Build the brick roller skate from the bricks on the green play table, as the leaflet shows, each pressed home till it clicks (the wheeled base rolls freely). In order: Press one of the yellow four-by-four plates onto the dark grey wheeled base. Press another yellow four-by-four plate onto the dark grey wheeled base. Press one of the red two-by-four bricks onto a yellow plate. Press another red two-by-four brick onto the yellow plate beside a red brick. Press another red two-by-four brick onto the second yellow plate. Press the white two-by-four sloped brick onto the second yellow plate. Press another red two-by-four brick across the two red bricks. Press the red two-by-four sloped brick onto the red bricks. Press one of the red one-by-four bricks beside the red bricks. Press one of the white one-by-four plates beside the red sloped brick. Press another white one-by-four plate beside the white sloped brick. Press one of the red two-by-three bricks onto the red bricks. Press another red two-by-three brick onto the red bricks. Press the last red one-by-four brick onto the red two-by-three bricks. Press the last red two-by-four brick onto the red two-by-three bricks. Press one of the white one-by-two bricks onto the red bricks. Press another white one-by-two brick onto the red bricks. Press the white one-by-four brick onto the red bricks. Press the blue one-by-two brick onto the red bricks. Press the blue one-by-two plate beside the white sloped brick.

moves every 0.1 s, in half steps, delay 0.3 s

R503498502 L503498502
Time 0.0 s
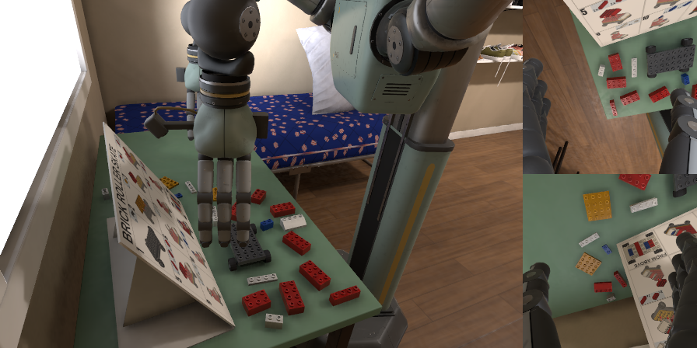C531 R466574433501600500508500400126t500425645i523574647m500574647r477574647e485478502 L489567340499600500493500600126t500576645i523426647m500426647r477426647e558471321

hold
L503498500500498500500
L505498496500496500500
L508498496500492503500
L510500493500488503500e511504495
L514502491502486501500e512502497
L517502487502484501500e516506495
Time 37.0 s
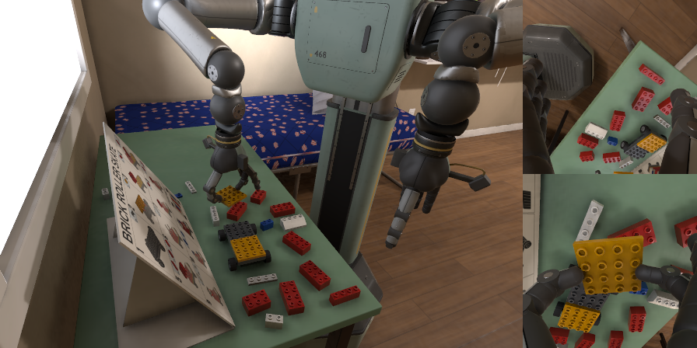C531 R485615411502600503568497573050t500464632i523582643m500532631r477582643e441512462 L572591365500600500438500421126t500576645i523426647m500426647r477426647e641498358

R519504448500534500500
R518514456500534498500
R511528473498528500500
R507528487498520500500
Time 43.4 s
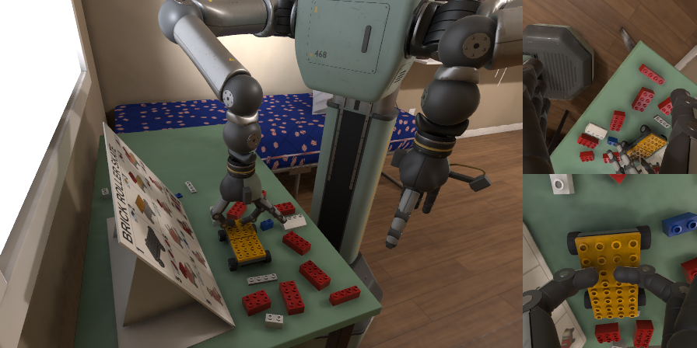C531 R492622392500600501594500534012t500480629i523599632m500510631r477602629e454517445 L572591365499600500438500421126t500576645i523426647m500426647r477426647e641497358

Rt500505500
Rt500505500
R502500504500498502500t500505499
R505502506496498504500t500505499
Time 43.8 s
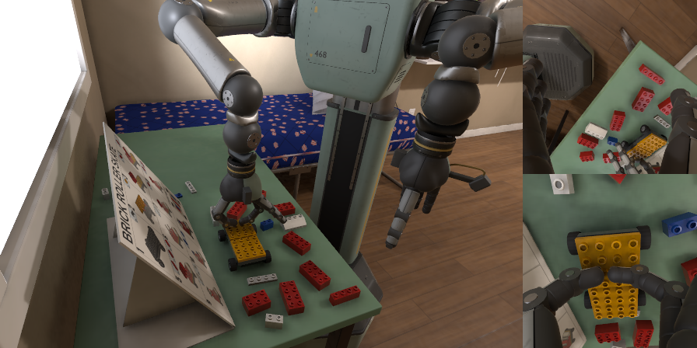C531 R492622392500600501594500534002t500486629i523599632m500505631r477602629e454517445 L572591365499600500438500421126t500576645i523426647m500426647r477426647e641497358

R505506508496498504500t500505500
R501510506t500501499m500498499
R500510502t500501498i500501499m500495498r500496504
R498510502t500501498i500499500r500495505
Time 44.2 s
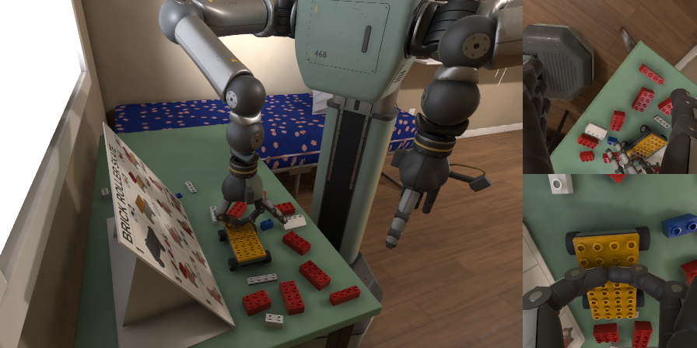C531 R493622392498600500594502535000t500490629i523599632m500505631r477602629e454517445 L572591365499600500438500421126t500576645i523426647m500426647r477426647e641497358

R498514504t500505497i500499501m500490495r500494505
R496518504t500509495i500498501m500485491
R496522504t500511494i500497502m500484490r500494504
R498524504t500510495i500496503r500493505
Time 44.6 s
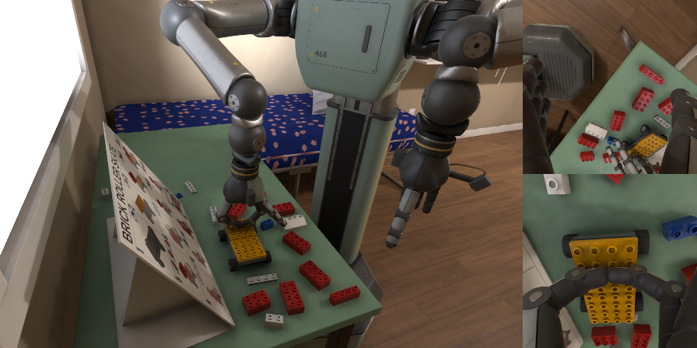C531 R493624392497600499593503536000t500490628i523596635m500504629r477599633e455518445 L572591365499600500438500421126t500576645i523426647m500426647r477426647e641497358

R496528504i500493504r500493504
R497532506i500493504r500493504
R497536508i500494504r500493504
R497538508i500493504m500484493r500493504
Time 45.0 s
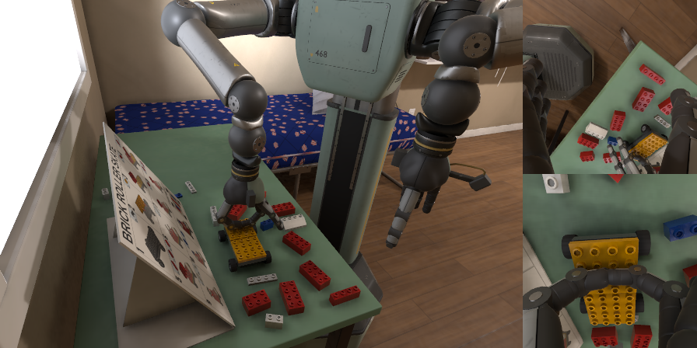C531 R494624392497600499593503536000t500492626i523593637m500503627r477592638e455519444 L572591365499600500438500421126t500576645i523426647m500426647r477426647e641497358

R497540508r500493504
Rt500509498i500497502r500494503
Ri500497501
Rr500497501
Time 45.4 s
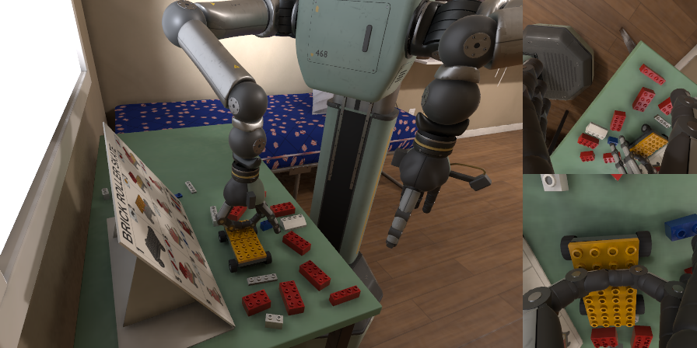C531 R494625392497600499593503536000t500492624i523584643m500504626r477583643e455520444 L573591365499600500438500421126t500576645i523426647m500426647r477426647e641497358

Ri500499500
Ri500498501
R495534511
R495522511
R495510511
